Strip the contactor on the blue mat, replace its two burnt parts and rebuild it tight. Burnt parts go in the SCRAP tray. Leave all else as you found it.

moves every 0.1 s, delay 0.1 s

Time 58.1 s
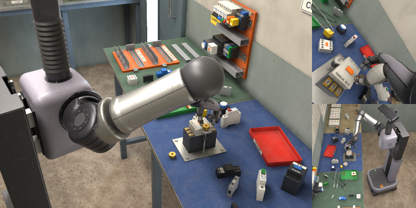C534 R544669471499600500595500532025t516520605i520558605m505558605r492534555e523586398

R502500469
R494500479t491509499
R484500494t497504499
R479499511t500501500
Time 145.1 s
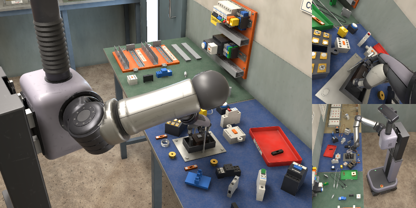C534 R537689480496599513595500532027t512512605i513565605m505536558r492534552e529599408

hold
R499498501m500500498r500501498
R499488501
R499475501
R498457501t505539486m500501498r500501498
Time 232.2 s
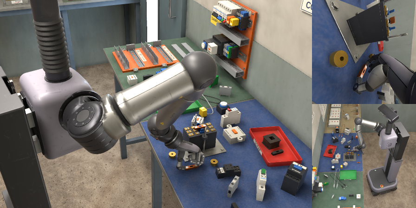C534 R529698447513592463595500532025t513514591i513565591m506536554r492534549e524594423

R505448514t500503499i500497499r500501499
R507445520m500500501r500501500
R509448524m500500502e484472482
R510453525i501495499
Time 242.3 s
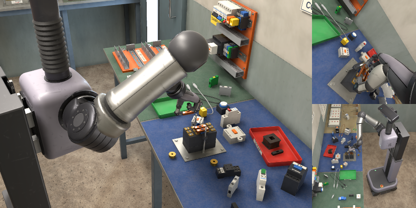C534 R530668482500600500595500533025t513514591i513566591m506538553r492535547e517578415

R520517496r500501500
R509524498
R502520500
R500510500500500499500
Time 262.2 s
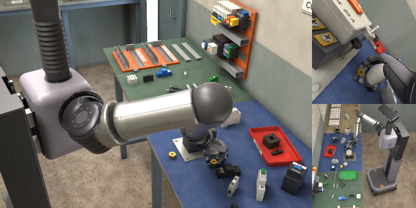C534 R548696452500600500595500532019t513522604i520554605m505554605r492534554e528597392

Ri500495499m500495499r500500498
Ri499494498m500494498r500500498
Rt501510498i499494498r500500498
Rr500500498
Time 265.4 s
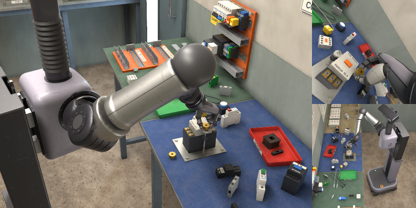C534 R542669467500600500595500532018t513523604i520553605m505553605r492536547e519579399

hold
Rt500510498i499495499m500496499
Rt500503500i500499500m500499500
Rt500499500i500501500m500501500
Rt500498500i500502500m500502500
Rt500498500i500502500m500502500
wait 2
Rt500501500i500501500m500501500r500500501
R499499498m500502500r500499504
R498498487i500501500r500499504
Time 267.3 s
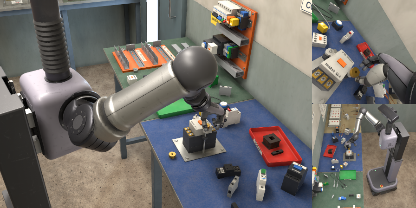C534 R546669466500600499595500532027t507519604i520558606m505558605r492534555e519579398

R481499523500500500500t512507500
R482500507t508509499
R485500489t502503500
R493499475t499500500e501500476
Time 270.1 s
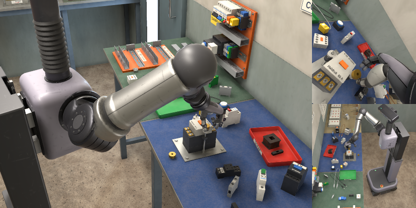C534 R545669467500600499595501532029t503516604i520558605m505558605r492533555e519579401

R480500512t510509500
R485500492t502503500
R492499478t499500500
R501499469
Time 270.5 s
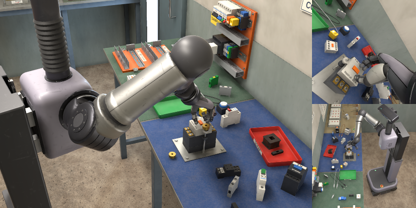C534 R538669473500600499595500532023t515522604i520558605m505558605r492533555e518578406

R508500467
R513500470m498492498e501505468
R515500478m499492498
R515500494i499493499m500498500
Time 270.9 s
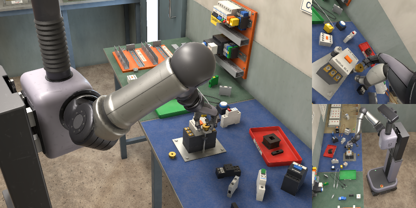C534 R541669463500600500595500532028t513521604i521563606m505559605r492533555e518578396

R513500512i500498500
R506500526m500501500
R498499532i500501500m500501500
R489499531
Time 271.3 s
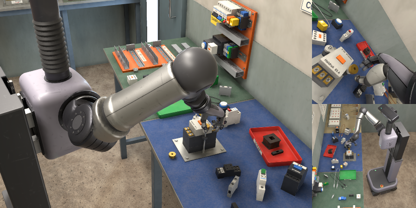C534 R545669464500600499595500532024t513521604i520557605m505557605r492533555e519579397

R483499529t507503500
R480499520t512508500
R481500504t506507500
R487500485t501502500
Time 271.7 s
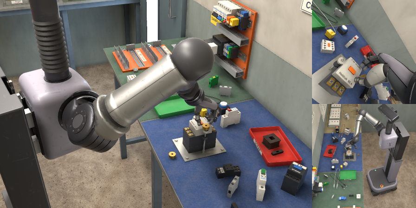C534 R541669474500600499595500532026t512519604i520558605m505558605r492533555e519578407

R495499473
R504499468t498499500
R510501468
R515500474m499491498
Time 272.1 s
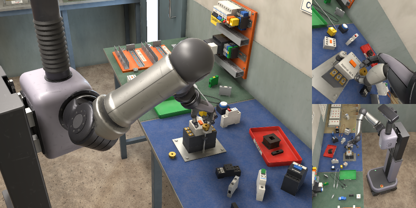C534 R539669467500600500595500532028t513521604i520559605m506566607r492533555e518577400

R517500484i498493499
R515499502m500499500e503505499
R510500517i500499500
R501500529
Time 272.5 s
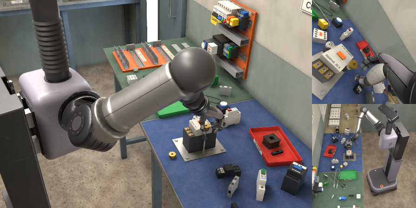C534 R544669461500600500595500532024t513521604i520558605m505557605r492533555e518578394

R493499533
R486499531
R482499527t510505500
R481499514t511510500
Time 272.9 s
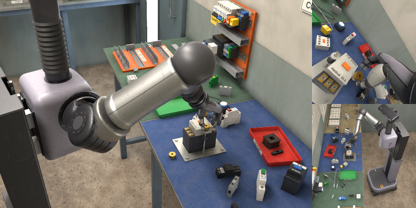C534 R543669470500600499595501532032t505513604i520558605m505558605r492533555e519579403

R483500496t504504500
R489499479t500501500
R498499473t498499500
R508500483
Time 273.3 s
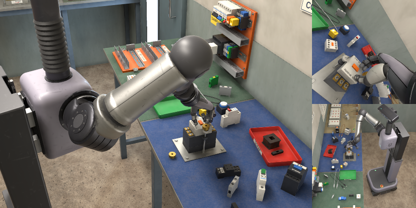C534 R538669471500600499595500532024t514522605i520558605m505558605r492533555e518577405

R512501492
R509500498m499492498
Rm499494498
Rm500499499
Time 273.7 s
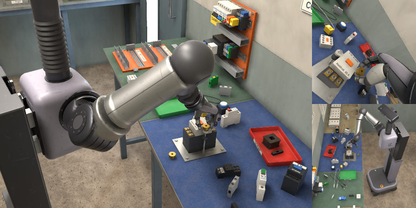C534 R541669467500600500595500532025t513521604i520558605m505558605r492533555e518578400

Rm500501500
Rm500502501
R499500498
R498500487
R499499478
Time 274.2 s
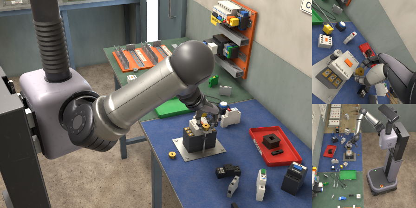C534 R542669467500600500595500532025t513521604i520558605m505558605r492533555e518578400

R506499480
R512499491e502505488
R513499507
R508500521
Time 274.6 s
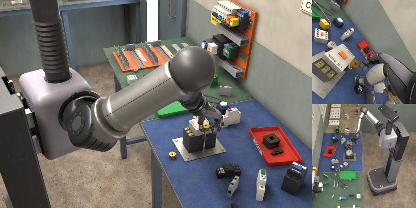C534 R544669460500600500595500532025t513521604i520558605m505558605r492533555e518578394

R499500529
R491499532
R485499530
R482499526t511506500
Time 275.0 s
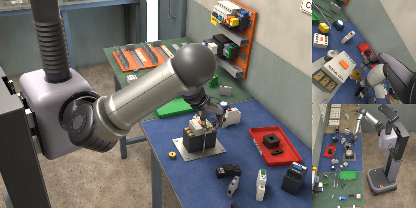C534 R545669468500600499595501532030t503515604i520558605m505558605r492533555e519579401

R482499512t510510500
R483500495t503504500
R490499479t499501500
R498499471t498499500
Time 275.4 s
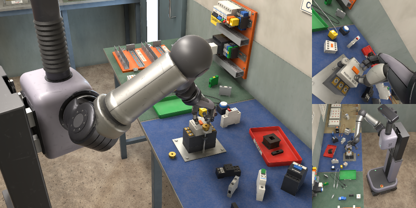C534 R539669473500600499595500532024t515522605i520558605m505558605r492533555e518578407

R507499469
R512500469m499493498
R515500476m499491498
R517500489i498493499m500497499
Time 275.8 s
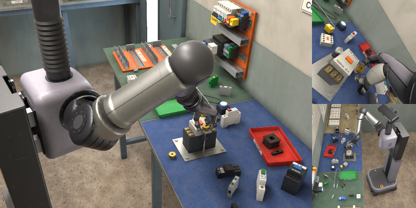C534 R541669464500600500595500532028t513521605i521564606m505560606r492533555e517577397

R514499507i499497500m500499500e505505504
R508500521i500499500m500501500
R499500530i500501500
R491500532
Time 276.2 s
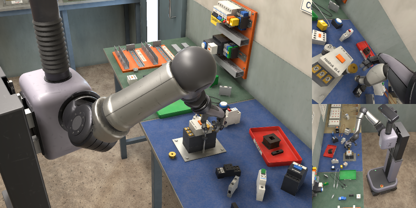C534 R546669463500600500595500532024t513521605i520557605m505557605r492533555e519579396

R485499530
R481499526t511506500
R482499512t510510499
R484500494t503503500
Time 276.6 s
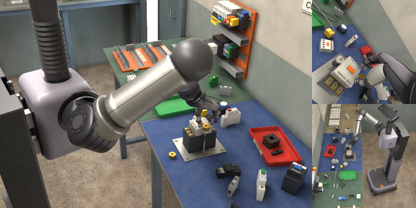C534 R541669473500600499595500532027t511518605i520558605m505558605r492533555e519578407

R491499478t499500500
R498499471
R506499469
R511501469
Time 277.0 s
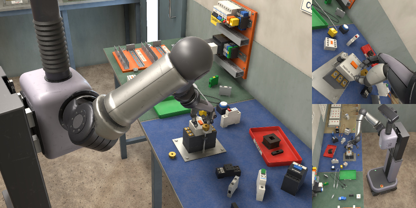C534 R538669469500600500595500532028t513521604i520558605m506564607r492533555e518577403

R515501476m499491498
R517500489i499492499m500497499
R515499507i500497500m500500501
R508499521i500499500m500501500
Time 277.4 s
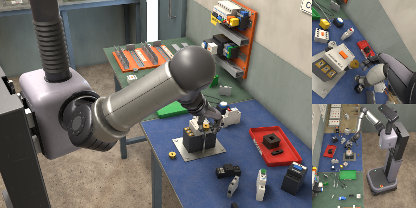C534 R543669460500600500595500532024t513521604i520558605m505557605r492533555e518578394

R499500530i500501500m500501500
R491499532e503502529
R485499530
R482499526t511506500
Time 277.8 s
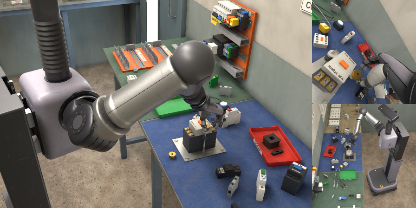C534 R545670468500600499595501532030t503515604i520558605m505558605r492533555e519578402

R482500512t510510500
R483500495t503503500
R490499479t499500500
R498498471
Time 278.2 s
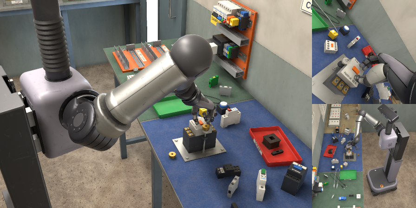C534 R539670473500600499595500532024t515522604i520558605m505558605r492533555e518577407

R507499469
R512501468m499493499
R516501476m499491498
R517499489i498493499m500497499
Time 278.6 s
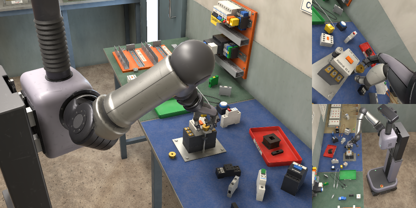C534 R540669464500600500595500532029t513521604i521564606m506560606r492533555e518577397

R514499507
R508500521i500499500m500501500
R499500530
R491499532
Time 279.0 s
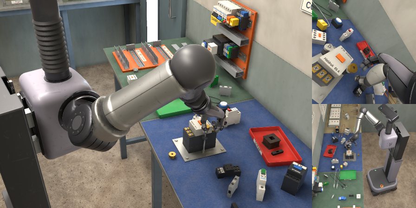C534 R546669463500600500595500532024t513521604i520557605m505557605r492533555e518578397

R485499530
R482499526t511506501e500501520
R482500512t510510500
R484500494t503503500
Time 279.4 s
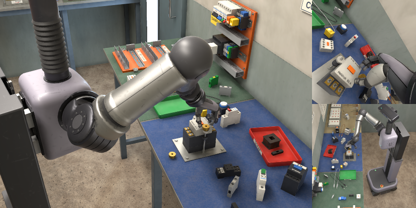C534 R541669473500600499595500532027t511518605i520558605m505558605r492533555e518578407

R490499478t499501500
R498498471t498499500
R507499469
R512500468m498493499
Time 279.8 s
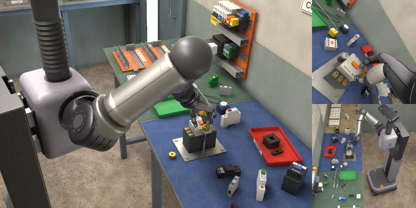C534 R538669469500600500595500532027t513521605i520558605m507564606r492533555e518577403

R516501475m498490499
R518500487m499496499
R514500507m500500499
R508500521m501501500
